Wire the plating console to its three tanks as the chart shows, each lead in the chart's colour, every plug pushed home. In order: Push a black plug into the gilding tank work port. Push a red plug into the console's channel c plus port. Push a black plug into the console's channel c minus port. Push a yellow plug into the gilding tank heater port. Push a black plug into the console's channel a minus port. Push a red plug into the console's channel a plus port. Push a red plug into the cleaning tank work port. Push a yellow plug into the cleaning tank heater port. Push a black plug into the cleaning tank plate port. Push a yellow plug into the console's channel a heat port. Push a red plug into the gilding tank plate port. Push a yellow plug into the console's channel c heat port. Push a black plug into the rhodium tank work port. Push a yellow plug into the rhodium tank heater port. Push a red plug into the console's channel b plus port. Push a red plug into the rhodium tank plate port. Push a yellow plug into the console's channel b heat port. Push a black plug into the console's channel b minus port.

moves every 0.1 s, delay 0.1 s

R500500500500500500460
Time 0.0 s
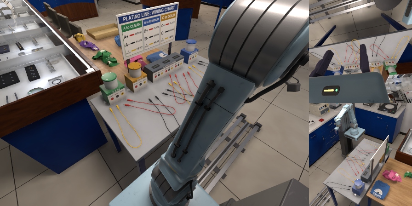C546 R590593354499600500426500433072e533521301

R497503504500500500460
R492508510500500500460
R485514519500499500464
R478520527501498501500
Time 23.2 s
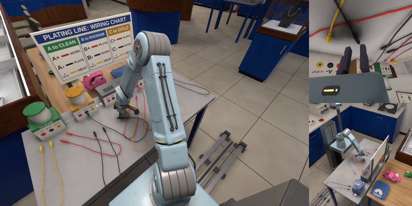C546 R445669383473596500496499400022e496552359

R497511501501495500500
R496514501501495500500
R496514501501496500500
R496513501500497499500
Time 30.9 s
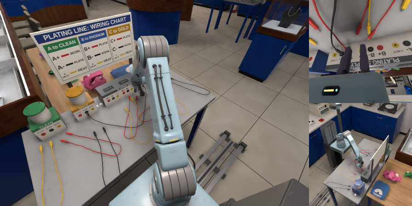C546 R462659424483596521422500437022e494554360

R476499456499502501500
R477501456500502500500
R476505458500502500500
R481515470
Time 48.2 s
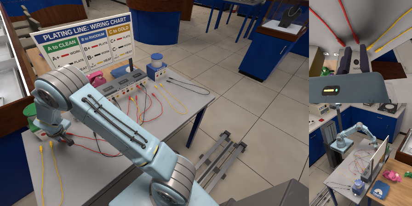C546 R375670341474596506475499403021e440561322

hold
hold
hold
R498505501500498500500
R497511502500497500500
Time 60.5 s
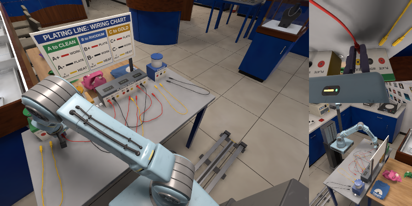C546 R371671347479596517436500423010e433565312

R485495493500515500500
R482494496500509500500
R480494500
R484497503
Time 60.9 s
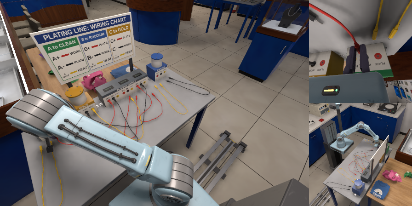C546 R364669345482596520426500433010e430568306

R491499506500500500500
R497500504
R499500501
hold
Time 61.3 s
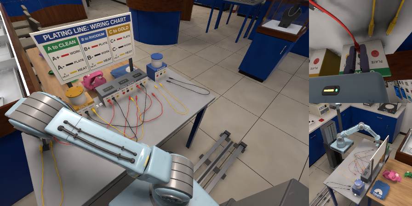C546 R361668347482596520426500433010e428571307

hold
R500500501
R500500502
R499500504
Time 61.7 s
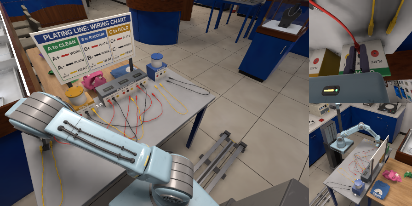C546 R361668347482596520426501433010e428571307

R497500505
R496501504
R497501504
R497500504
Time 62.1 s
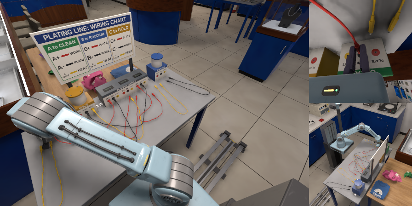C546 R359668349482596520426500433010e428572308

R497500504
R496499505
R495499506
R495499506
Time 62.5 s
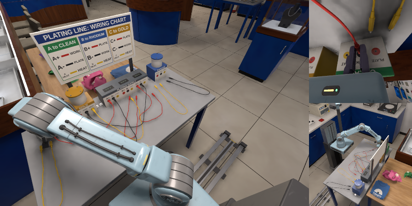C546 R358668350483597520426501433010e427574310

R495500507
R494500508
R494500507
hold
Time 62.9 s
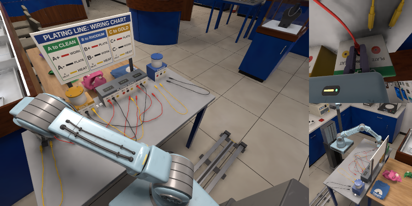C546 R357668351483597519426501433010e426576311

hold
R498500503
R499500501501500501510
R500500501501500501508
hold
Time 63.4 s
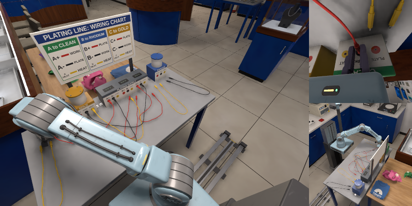C546 R357668351483596520426500433018e427575310

hold
R501499500
R503493495500500499500
R505486488499501499500
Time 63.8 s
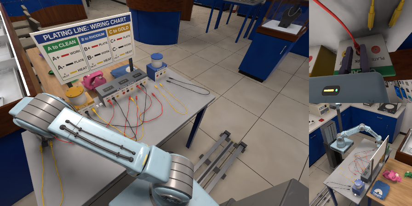C546 R358667350483596520426501433018e427574309

R504480475499503500500
R501482466500505500503
R496496468500508500500
R492512477500510501500e490511476
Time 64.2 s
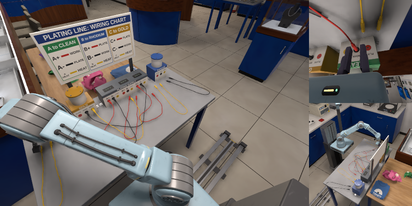C546 R358661340484597520422500437021e429568303

R493518490500507500500e489515486
R496514498500503500500
R499507502
hold
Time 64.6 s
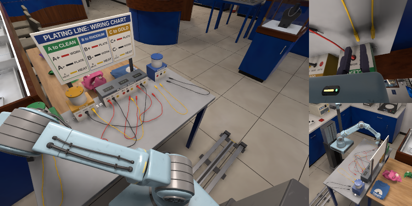C546 R356667336486597522417500445021e425573296

hold
hold
R500507502
R499514504
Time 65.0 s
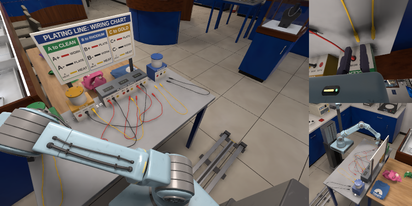C546 R356668336485596522417500445021e424574297

R498519506
R498518506
R498516504
R498514503
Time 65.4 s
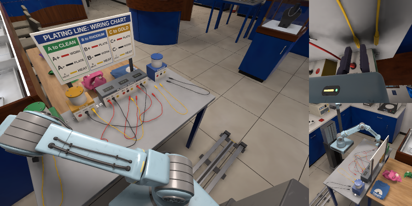C546 R355676338486597522417500445021e422580299

R499510502
R499506502
R500503501
hold
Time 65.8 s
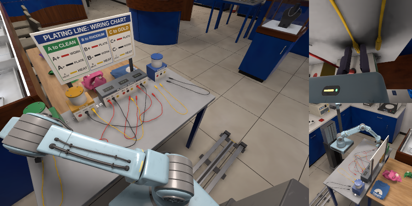C546 R355679339485597522417500445021e421582299

hold
R500499500500500500478
hold
R500500500
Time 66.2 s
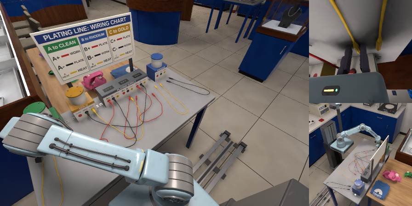C546 R355679339485597522417500445012e421582299

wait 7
R499501500
hold
hold
R502496496
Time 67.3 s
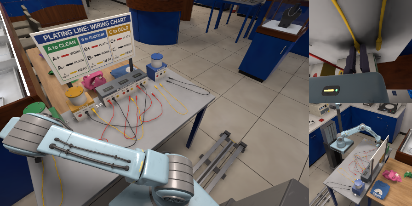C546 R355679339486597522417500445010e421582300

R506488492
R509475490
R512466493500499500500
R517465502500496500500
